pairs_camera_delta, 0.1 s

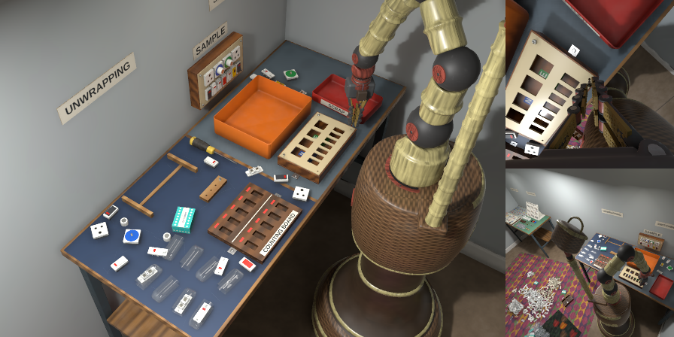R 361 -176 1993, 0 67 74, 100 -6 6, 8. Base. Camera 1474, 0 -66 -75

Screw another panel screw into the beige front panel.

position x=-1 y=+6 z=+8 rotation rx=+0.4 ry=+0.1 rz=-0.3 grip=-8 | base forward=+0 left=+0 turn_left=+0.0
